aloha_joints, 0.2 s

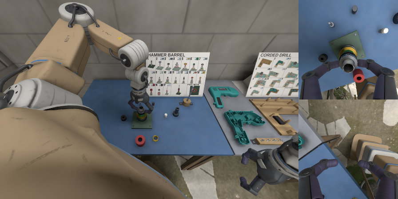R joints 112 18 -114 114 -66 11 -3, 342 -158 99, 0 0 -100, -99 -12 0, 46, tips 0 -32 130, 0 31 131. L joints 117 49 -120 136 -71 4 -74, 281 303 97, 0 0 -100, 39 -92 0, 37, tips 0 27 131, 0 -26 131. Torso joints 523. Base. Head 43 48. Camera 78 54 542, 49 46 -74, 68 -74 0
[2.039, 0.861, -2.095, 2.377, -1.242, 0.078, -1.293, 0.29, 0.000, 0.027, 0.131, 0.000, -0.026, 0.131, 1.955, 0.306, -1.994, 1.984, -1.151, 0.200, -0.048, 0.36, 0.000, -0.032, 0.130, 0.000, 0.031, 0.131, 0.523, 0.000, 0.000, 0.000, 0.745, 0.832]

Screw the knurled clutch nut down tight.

[2.040, 0.860, -2.095, 2.381, -1.246, 0.072, -1.239, 0.17, 0.000, 0.021, 0.127, 0.000, -0.015, 0.126, 1.955, 0.306, -1.994, 1.983, -1.152, 0.200, -0.049, 0.36, 0.000, -0.031, 0.130, 0.000, 0.031, 0.130, 0.523, 0.000, 0.000, 0.000, 0.742, 0.833]
